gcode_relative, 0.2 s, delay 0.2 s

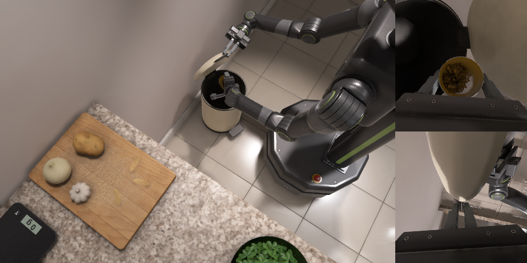R 594 19 601, 1 99 -11, -95 -3 -32, 11. L 558 52 422, 50 -60 -63, 44 -45 78, 78. Camera 202 768 1784, 22 -28 -93, -82 -57 -3

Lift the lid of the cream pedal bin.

T1 G91 G1 X0.0 Y0.0 Z0.0 A0.0 B0.0 C0.0 S9.0
T2 G91 G1 X1.0 Y-2.7 Z0.4 A-7.1 B1.4 C2.6 S72.0
